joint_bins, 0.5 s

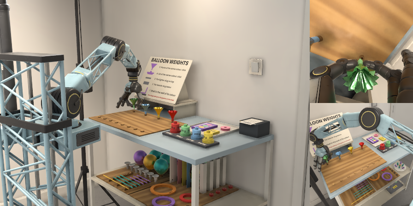R joints -10 60 18 55 -17 67 -73, 906 279 45, 0 1 -100, -15 99 1, 9, tips 0 -20 157, 30 107 170, 0 12 160, -30 107 170. Torso joints 451. Camera -1037 -1296 584, 79 57 -20, 58 -81 -1

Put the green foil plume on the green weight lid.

153 90 133 177 130 119 108 0 128 128 128 128 123 131 128 128 128 128 121 131 128
